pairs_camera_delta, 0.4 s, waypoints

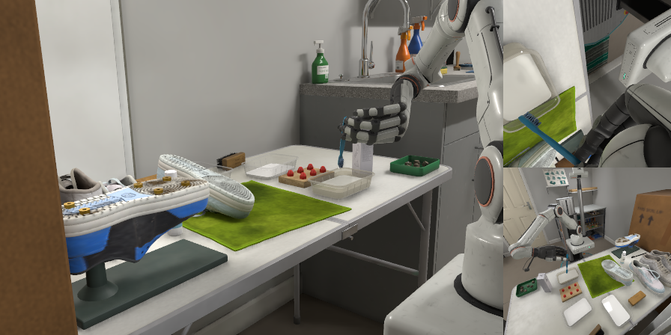R 232 -90 1186, -97 21 -11, 23 73 -65, 0, tips 22 56 176, 28 76 178, 6 74 177, -17 71 171, -39 74 155. Base. Camera 1072, -3 -97 -24

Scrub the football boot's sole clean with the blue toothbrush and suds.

position x=+2 y=+1 z=+3 rotation rx=+0.0 ry=+1.4 rz=+0.2 thumb thumb_x=+4 thumb_y=+42 thumb_z=-21 index index_x=-1 index_y=-29 index_z=-14 middle middle_x=+1 middle_y=-6 middle_z=-3 ring ring_x=+1 ring_y=-4 ring_z=-2 little little_x=+0 little_y=+1 little_z=+0 | base forward=+0 left=+0 turn_left=+0.0
